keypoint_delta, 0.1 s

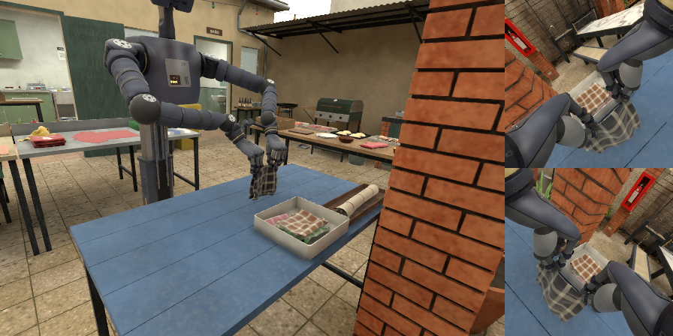R 32 340 982, 14 99 9, 86 -8 -51, 0, tips 14 41 125, 22 51 126, 2 51 127, -13 47 122, -28 49 109. L 97 341 1047, -10 99 -13, -48 7 87, 0, tips 16 -37 125, 21 -50 126, 9 -51 127, -13 -47 121, -27 -49 109. Base. Camera 529, 1 32 95, 100 -4 0

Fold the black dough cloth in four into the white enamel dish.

R500500500t507540477i496475488m503486492l500500500 L500500500t505458476i497523488m496514492r500499500l500500500 B500500500
